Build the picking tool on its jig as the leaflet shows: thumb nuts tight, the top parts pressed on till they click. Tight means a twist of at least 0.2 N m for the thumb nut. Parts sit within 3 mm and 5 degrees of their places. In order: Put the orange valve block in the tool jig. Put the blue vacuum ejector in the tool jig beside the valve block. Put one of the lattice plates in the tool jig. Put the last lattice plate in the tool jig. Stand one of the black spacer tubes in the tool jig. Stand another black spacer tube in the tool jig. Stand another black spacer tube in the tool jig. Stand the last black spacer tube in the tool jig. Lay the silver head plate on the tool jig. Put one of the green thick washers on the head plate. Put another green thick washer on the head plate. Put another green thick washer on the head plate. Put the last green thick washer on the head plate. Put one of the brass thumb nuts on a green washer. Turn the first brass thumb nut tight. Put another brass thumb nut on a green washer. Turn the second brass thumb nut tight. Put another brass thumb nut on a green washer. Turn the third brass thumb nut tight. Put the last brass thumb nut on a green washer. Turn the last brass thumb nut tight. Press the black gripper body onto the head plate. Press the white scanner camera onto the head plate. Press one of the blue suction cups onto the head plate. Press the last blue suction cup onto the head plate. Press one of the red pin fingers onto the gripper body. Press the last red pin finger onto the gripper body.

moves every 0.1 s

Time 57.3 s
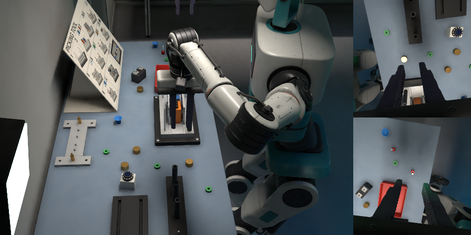C541 R513693624500600500600500507042e575655656 L509701469500600499400499491030e543642403

L497497488499498502500e510497496
L497497485498498502500e511498495
L497497484498498501500e511498495
L497496483499498501500e513499494
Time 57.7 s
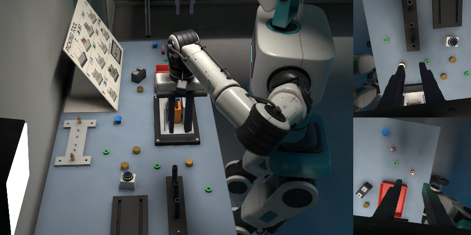C541 R513693624500600500600500507042e575655656 L508700462497600497401497488030e548641400

L497496481499497502500e515500493
L498496479499497502500e516501492
L499496478499498501500e517501492
L499497477499498501500e517502493
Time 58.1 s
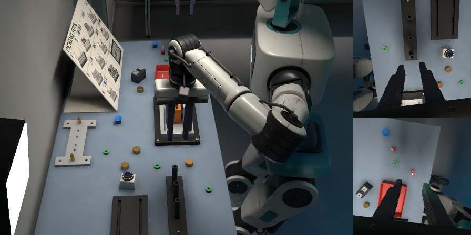C541 R513693624500600500600500507042e575655656 L507698452495600496401494484030e555642397

L500498477499497501500e517505492
L501498478500498501500e517506492
L502499479501498501500e517508492
L503501479e517510492
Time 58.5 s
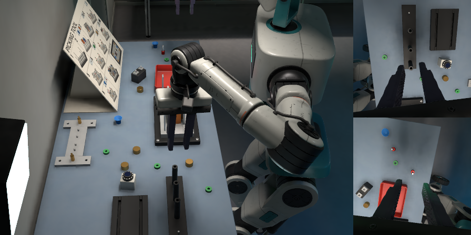C541 R513693624500600500600500507042e575655656 L507697444494600497402493481030e563645393

L503503481501500500500e515511493
L503504484502500500500e513513493
L503505485503501500500e512514494
L503506487503502499500e510515494
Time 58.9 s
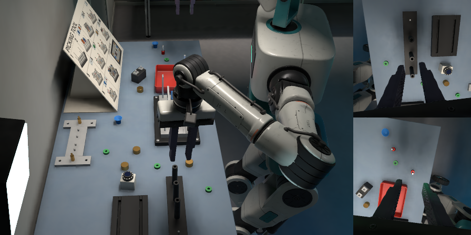C541 R513693624500600500600500507042e575655656 L509699436493600501402494481030e569652389

L503507491503503499500e507516495
L502508494503504499500e504516496
L501508495503506499500e503517496
L500509498503507500500e500518497
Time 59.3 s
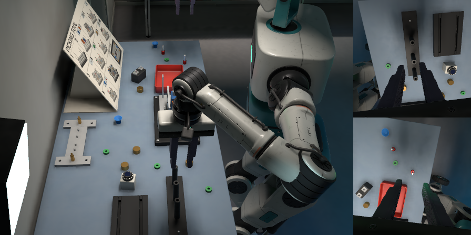C541 R513693624500600500600500507042e575655656 L509703433495600508401496489030e571660387

L500509501503507500500e497518498
L499508502502508499500e495516498
L498507504502509499500e491514499
L497507506502509499500e489513500
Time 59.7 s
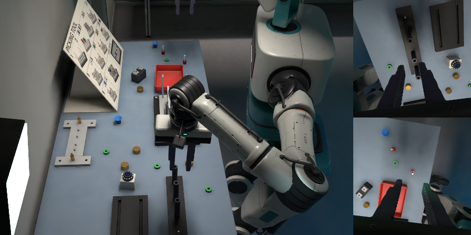C541 R513693624500600500600500507042e575655656 L509706434497599512400497500030e569667387

L496506507501510500500
L496505507500510500500
L496504507499510500500e486510502
Re501498499 L495502507499510500500e487503503
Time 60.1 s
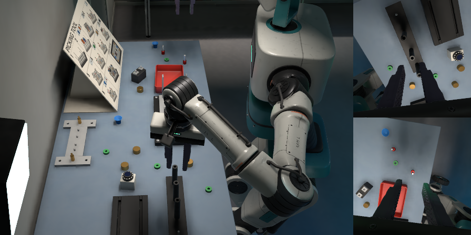C541 R513693624500600500600500507042e575655656 L507708438499599513401497517030e563672388

L495501507499510500500e488501503
Re500500499 L494500507498511501500e486500504
L495500506497510501500e488499504
Re500499499 L496499505497509501500e489498503
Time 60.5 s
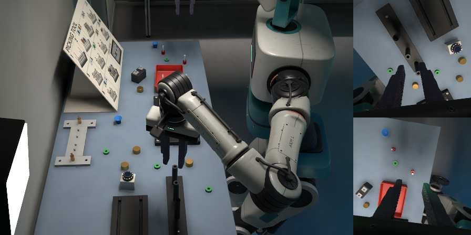C541 R513693624500600500600500507042e575654656 L505708440500600509405497532030e557672389

L496499504497508500500e490497504
Re498503500 L495498503497507500500e489496502
L496498502497507500500e492496503
L497498502497506501500e494496503
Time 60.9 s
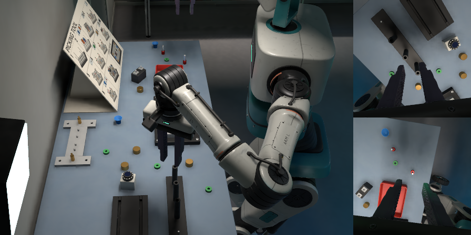C541 R513693624500600500600500507042e575655656 L503708442501600505410499543030e553670391

L497498501498505501500
L497497501498504501500
L498498501498503500500e496494503
L499498501498503500500
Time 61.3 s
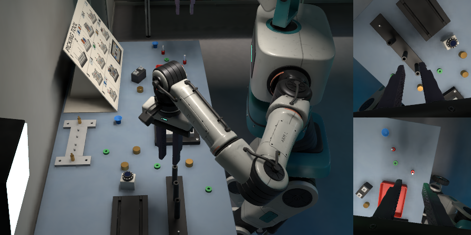C541 R513693624500600500600500507042e575655656 L502707442500600501412500548030e550669392

L499498500
L499500500499501500500
hold
L500500500
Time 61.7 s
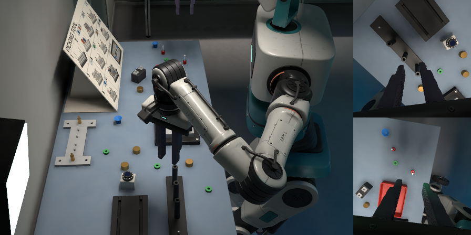C541 R513693624500600500600500507042e575655656 L501706442500600500413500549030e549668392

hold
hold
L504508487500497500508
L507516474500494501500
L510522467501492501500
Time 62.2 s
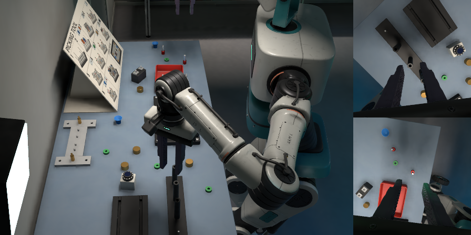C541 R513693624500600500600500507042e575655656 L504711434499600500410499544038e556669390

L510526466500491500500
L508525474500492500500
L505520483500494500500
L503511491
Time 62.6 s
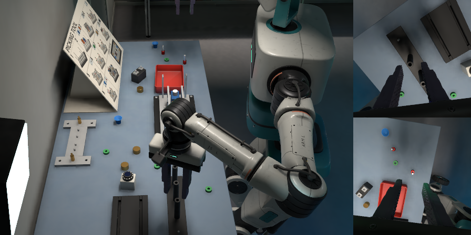C541 R513693624500600500600500507042e575655656 L507721424500600501406500534038e569671387

hold
hold
hold
hold
L501512500
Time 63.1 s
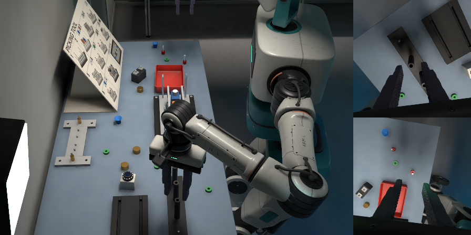C541 R513693624500600500600500507042e575655656 L507721424500600500406500534038e570671387

L502523500500499500500
L502524500
L501520500
L500512500
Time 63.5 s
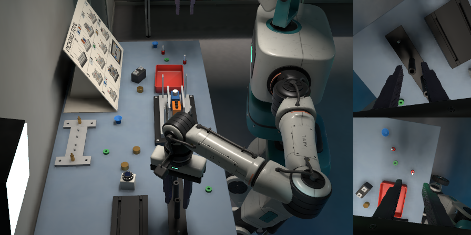C541 R513693624500600500600500507042e575655656 L508731424500600500406500533038e572671386

hold
hold
L500500500500500500462
hold
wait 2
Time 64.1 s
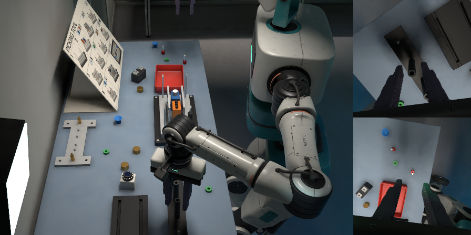C541 R513693624500600500600500507042e575655656 L507732424500600500406500533037e572671386

hold
hold
hold
hold
L500482500
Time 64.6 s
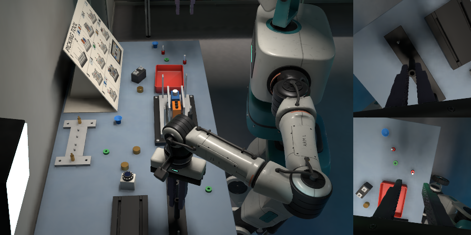C541 R513693624500600500600500507042e575655656 L508731424500600500406500533014e572671386

L500464502
L501456512
L502456522
L502462532
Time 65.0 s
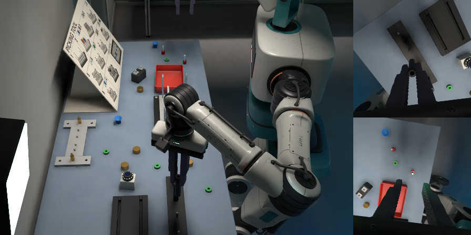C541 R513693624500600500600500507042e575655656 L508712431499600500406499533014e566670387

L502469541
L502475546e459490514
L502479549e459485517
L503483550
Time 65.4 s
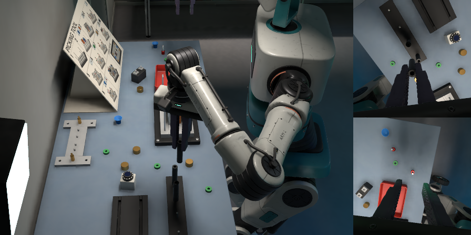C541 R513693624500600500600500507042e575655656 L509701451499600499406500533014e548666393

L503486551e460482525
L503488552e464479526
L503490552e469473529
L503492552e471473533
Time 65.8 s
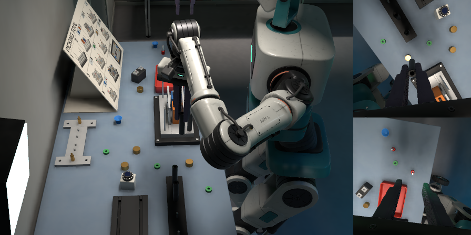C541 R513693624500600500600500507042e575655656 L510696474500600499406500533014e531656405

L503493552e470478538
L503494553e471482540
L502495553e474484543
L502496553e478485545
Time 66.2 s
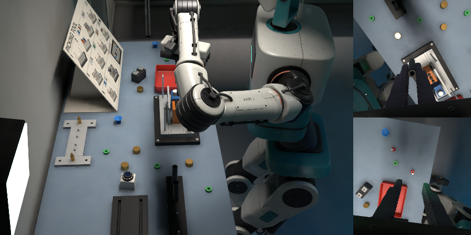C541 R513693624500600500600500507042e575655656 L512694498500600499406500533014e518647424

L503497553e481487547
L503498553e485487548
L502499553
L502500552
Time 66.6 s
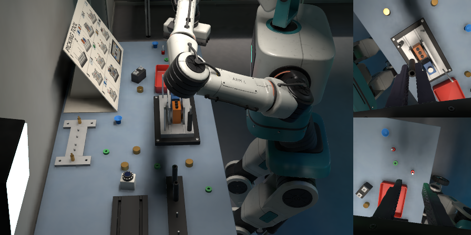C541 R513693624500600500600500507042e575655656 L513693522500600499406500533014e511641446

L502501552
L503502553
L502504551e502496548
L501506543e504497539
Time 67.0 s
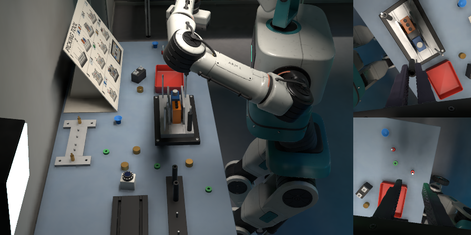C541 R513693624500600500600500507042e575655656 L514694544500600499406501533014e510639468

L501506532
L500504517
hold
hold
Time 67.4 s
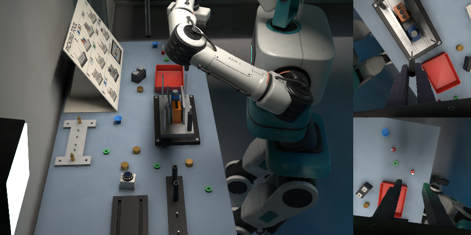C541 R513693624500600500600500507042e575655656 L514696551500600500406500533014e511640476

hold
L500508500
L500516500
L499517499
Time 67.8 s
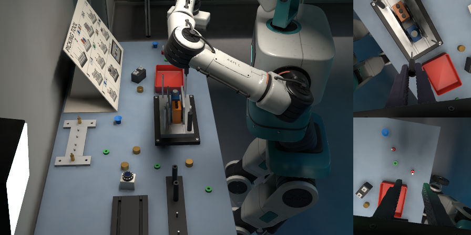C541 R513693624500600500600500507042e575655656 L514700551500600500406500533014e510641476

L499518499
L500527500
L500537500e494515500
L500541500e494516500
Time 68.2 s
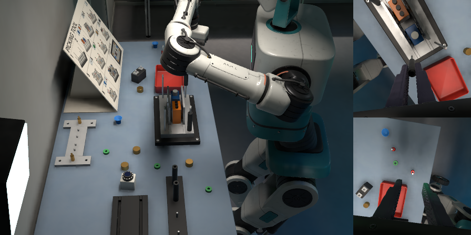C541 R513693624500600500600500507042e575655656 L514714550500600500406500533014e508647476

L500539500e495516501
L500531500e496515501
L500520500
L500509500
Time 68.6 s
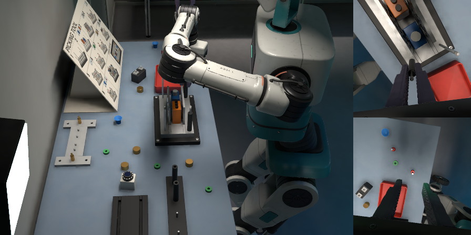C541 R513693624500600500600500507042e575655656 L514725551500600500406500533014e506653476

hold
hold
L500501500499500500516
hold
hold
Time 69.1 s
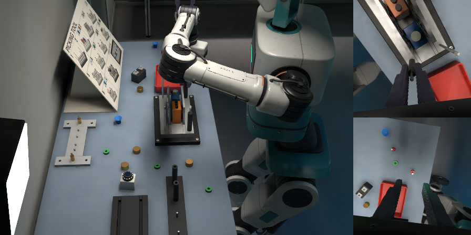C541 R513693624500600500600500507042e575655656 L514725551500600500406500533014e506653476

hold
hold
hold
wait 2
L500497500
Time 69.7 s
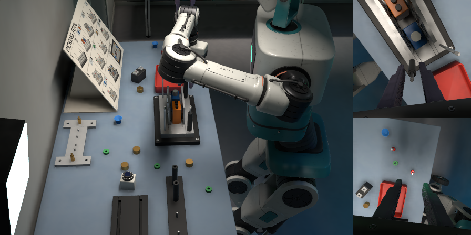C541 R513693624500600500600500507042e575655656 L514726550500600500406500533030e506654476

L500483500
L500468498500500500508
R500500500 L499463488
L498466476
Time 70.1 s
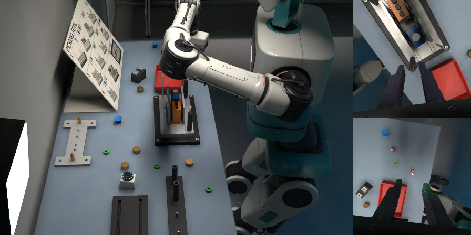C541 R513693624500600500600500507042e575655656 L514714548500600500406500533030e507649474

L497477464e501488463
L496489454e501494454
L496495450e503500450
L496497449e505504450
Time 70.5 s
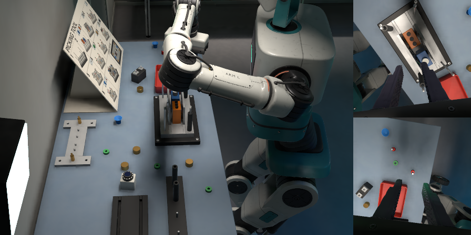C541 R513693624500600500600500507042e575655656 L513708532499600500406499533038e508646454

L496499449e508506451
L496501450e512507451
L496502449e515510453
L496503449e519510453
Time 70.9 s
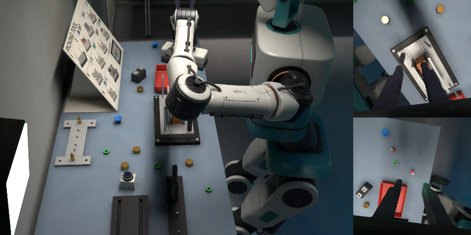C541 R513693624500600500600500507042e575655656 L511707507499600500406499533038e513649432

L497504450
L497504450
L496505450
L496505450
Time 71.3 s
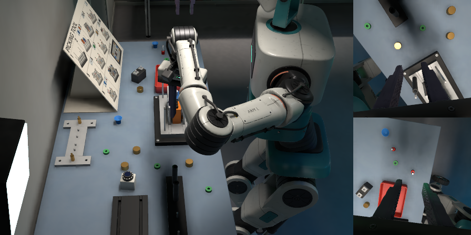C541 R513693624500600500600500507042e575655656 L509709484500600500406500533038e525656412

L496506450
L496507450
L496509450
L496510450
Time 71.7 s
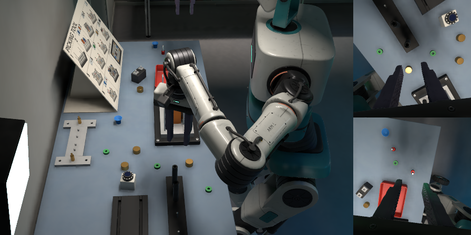C541 R513693624500600500600500507042e575655656 L508712462500600500406500533038e541663397

L496512451
L496513454
L497516464
L498516475
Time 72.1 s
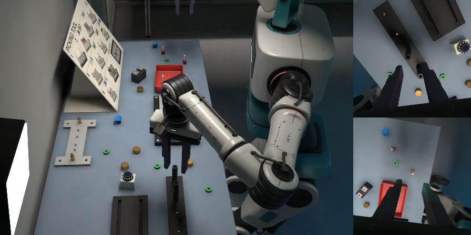C541 R513693624500600500600500507042e575655656 L506719442500600500406500533038e557669390

L499510488
L499503497
L500500500500500500500
L500500500
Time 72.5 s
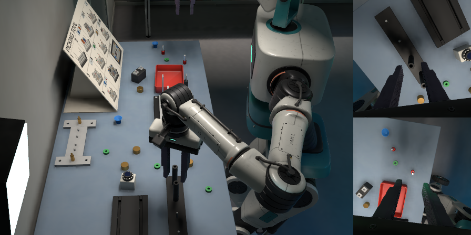C541 R513693624500600500600500507042e575655656 L506721439500600500406500533038e559670389

hold
L500502500
L501511500
L502521500
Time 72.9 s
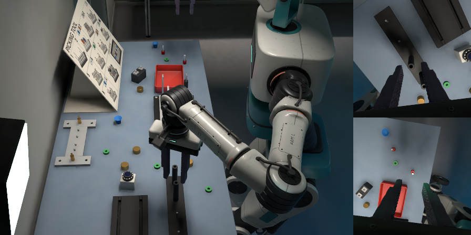C541 R513693624500600500600500507042e575655656 L506723439500600500406500533038e560670389

L502524500
L501521501
L500512500
hold
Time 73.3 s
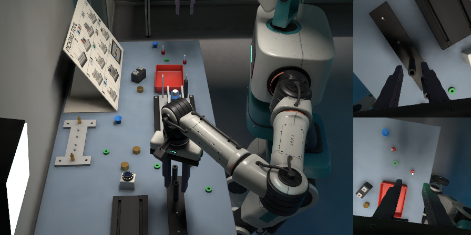C541 R513693624500600500600500507042e575655656 L507732439500600500406500533038e561672388

L500500500
L500500501500500500462
hold
L500500500
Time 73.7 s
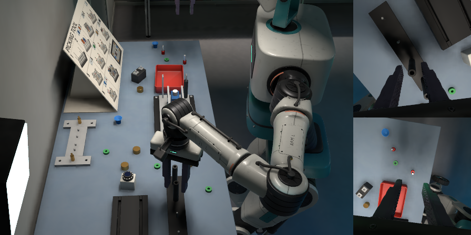C541 R513693624500600500600500507042e575655656 L507732439500600500406500533037e561672388

hold
hold
hold
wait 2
L500482500
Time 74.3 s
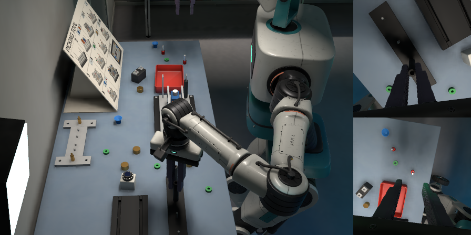C541 R513693624500600500600500507042e575655656 L507732439500600500406500533014e561672388

L499464502
L498457512
L497458523e473485510
L495462533
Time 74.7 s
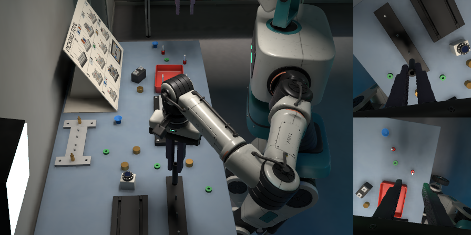C541 R513693624500600500600500507042e575655656 L506715444500600500406500533014e554668390

L494468540
L494475544
L493478546
L493482549e464478530
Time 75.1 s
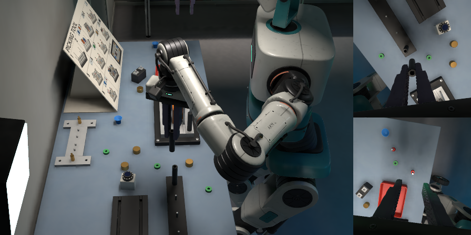C541 R513693624500600500600500507042e575655656 L503702463500600499406500533014e536659401

L493485550
L493487550
L492489551
L492491551
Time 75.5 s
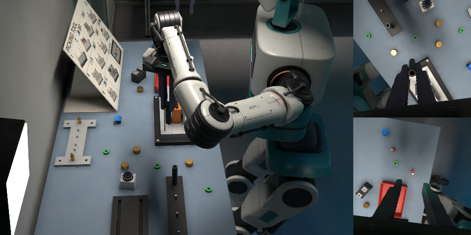C541 R513693624500600500600500507042e575655656 L500696486500600499406501533014e521650418

L493495550e479485541
L494500542
L496502531
L498503516
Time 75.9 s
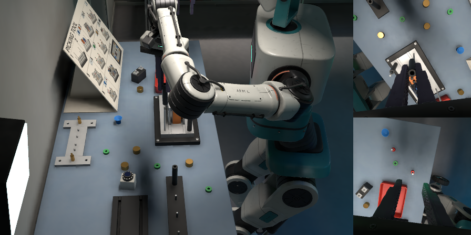C541 R513693624500600500600500507042e575655656 L497695504500600499406501533014e513646434

L499501504
hold
hold
L500508500
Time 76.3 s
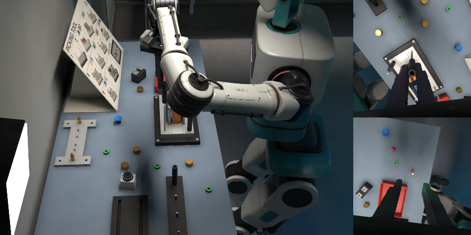C541 R513693624500600500600500507042e575655656 L497695506500600500406500533014e513646434

L500516499
L500518499
L500519500
L500527500
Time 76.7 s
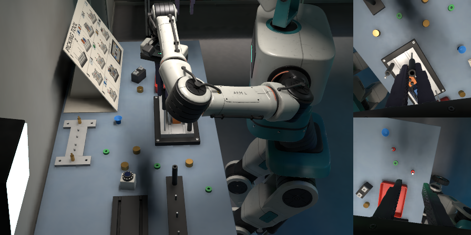C541 R513693624500600500600500507042e575655656 L497703505500600500406500533014e512650433

L500536500e498514495
L500541499
L500539500
L500531500
